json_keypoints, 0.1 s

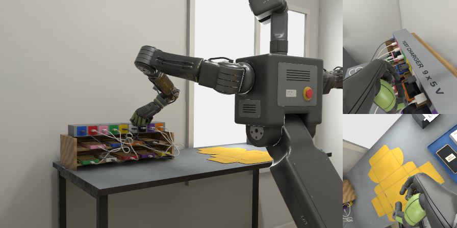R 471 -420 265, -3 91 -42, 55 -33 -77, 8, tips 17 30 107, 18 64 108, 6 44 74, -10 40 66, -21 39 59. L 576 297 170, 45 5 -89, 8 -100 -1, 11, tips 18 -29 106, 17 -66 108, 6 -43 74, -10 -40 66, -21 -39 60. Base. Camera -830 940 303, 86 -50 -5, -50 -87 1
{"right": {"points": [475.4, -528.8, 315.0, 463.4, -415.0, 276.0, 479.0, -424.4, 254.2], "thumb": [17.3, 30.2, 106.6], "index": [18.0, 63.7, 107.6], "middle": [5.8, 43.6, 74.5], "ring": [-9.8, 40.0, 66.2], "little": [-21.4, 39.0, 59.3]}, "left": {"points": [521.8, 291.6, 277.0, 577.4, 281.9, 170.0, 575.0, 312.4, 170.4], "thumb": [17.6, -28.7, 106.1], "index": [17.4, -65.5, 107.8], "middle": [6.1, -43.2, 74.0], "ring": [-9.7, -40.1, 65.9], "little": [-21.3, -38.7, 59.5]}, "base": [0.0, 0.0, 0.000]}

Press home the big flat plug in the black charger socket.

{"right": {"points": [475.2, -529.6, 314.8, 463.2, -415.9, 275.8, 478.9, -425.3, 254.0], "thumb": [17.3, 30.1, 106.6], "index": [17.5, 63.2, 107.7], "middle": [5.7, 43.8, 74.8], "ring": [-9.9, 40.0, 66.3], "little": [-20.9, 39.2, 59.1]}, "left": {"points": [523.6, 267.9, 278.9, 579.1, 258.3, 171.9, 576.6, 289.1, 172.2], "index": [17.9, -65.3, 107.5], "middle": [6.0, -43.5, 73.6], "ring": [-9.7, -40.0, 65.9], "little": [-20.7, -38.6, 59.4]}, "base": [0.2, -0.1, 0.000]}
